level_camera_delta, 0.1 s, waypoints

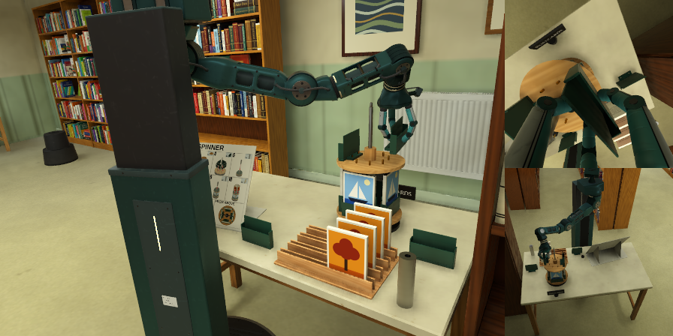R 412 310 1093, 8 100 -2, -15 -1 -99, 16, tips 0 -12 150, 21 12 153, -11 6 149. Base. Camera 1333, -3 32 95, 100 8 0

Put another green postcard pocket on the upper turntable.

R486519499503503508486t500509495i478488488m511494493 B501500500
